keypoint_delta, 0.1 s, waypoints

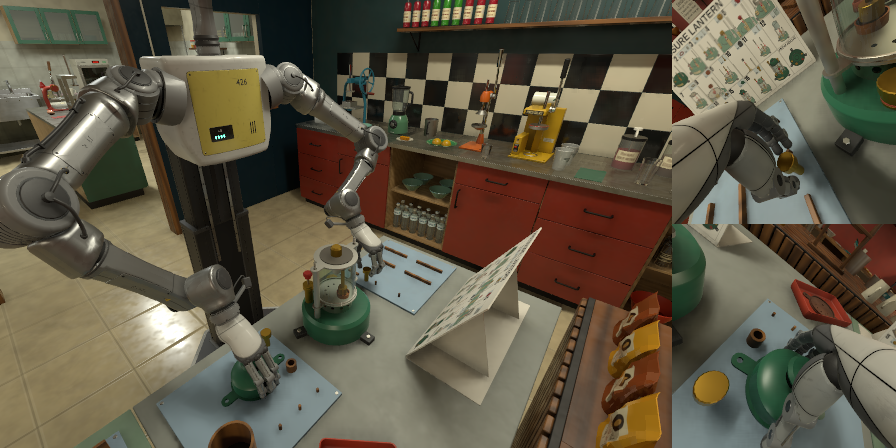R -195 667 499, -3 100 4, 74 5 -67, 104, tips 9 -12 132, 28 115 130, 7 119 130, -12 120 126. L 99 641 855, 0 100 0, -75 0 66, 39, tips 14 -23 134, 26 -78 135, 7 -78 136, -11 -43 72. Base. Camera 700, 0 48 88, 100 0 0

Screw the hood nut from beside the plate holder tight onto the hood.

R501500499498499502498501502t501506502i502495501m500494501r497494501 L500500500498500504504500497t500501500i500501500m500500500r500499499 B500500500
